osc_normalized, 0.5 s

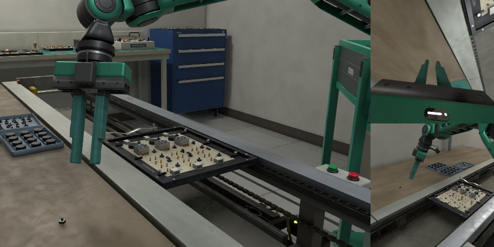R 596 -804 89, 41 3 -91, -6 100 1, 24. Camera 1158 -516 322, -94 -19 -27, -20 98 1

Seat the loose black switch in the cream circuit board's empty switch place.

[0.393, -0.060, -0.215, 0.000, -0.087, -0.189, 0.63]
